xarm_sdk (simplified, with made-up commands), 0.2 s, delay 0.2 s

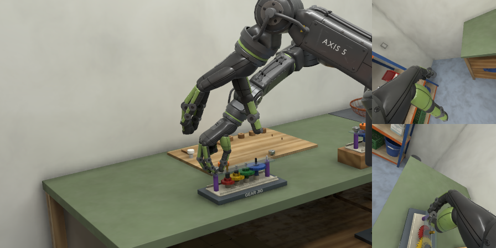R 511 -73 940, 1 0 -100, 86 52 1, 10, tips 16 32 124, 25 53 125, 7 61 126, -10 42 57, -22 42 51. L 312 476 1224, 0 0 -100, -100 0 0, 96, tips 15 12 123, 21 -106 124, 4 -106 125, -13 -107 122, -28 -104 102. Base. Camera 7 1472 1517, 34 -90 -26, -94 -34 -6
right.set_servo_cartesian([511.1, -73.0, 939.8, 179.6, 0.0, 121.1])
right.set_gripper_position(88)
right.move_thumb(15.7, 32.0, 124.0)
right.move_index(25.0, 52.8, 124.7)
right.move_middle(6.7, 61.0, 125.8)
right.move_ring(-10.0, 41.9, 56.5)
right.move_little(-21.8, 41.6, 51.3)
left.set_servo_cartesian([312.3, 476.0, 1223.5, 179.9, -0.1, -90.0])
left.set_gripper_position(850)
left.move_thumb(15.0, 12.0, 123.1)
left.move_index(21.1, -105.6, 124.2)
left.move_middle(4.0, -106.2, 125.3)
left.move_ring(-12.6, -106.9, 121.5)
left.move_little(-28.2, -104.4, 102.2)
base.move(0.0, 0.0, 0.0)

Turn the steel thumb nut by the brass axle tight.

right.set_servo_cartesian([514.1, -76.6, 940.8, 179.8, 0.4, 120.6])
right.set_gripper_position(150)
right.move_thumb(15.4, 27.2, 124.0)
right.move_index(25.1, 57.7, 125.0)
right.move_middle(7.1, 65.7, 125.9)
right.move_ring(-9.2, 41.0, 57.4)
right.move_little(-21.3, 41.2, 51.5)
left.set_servo_cartesian([312.4, 475.2, 1223.8, 179.9, -0.1, -90.0])
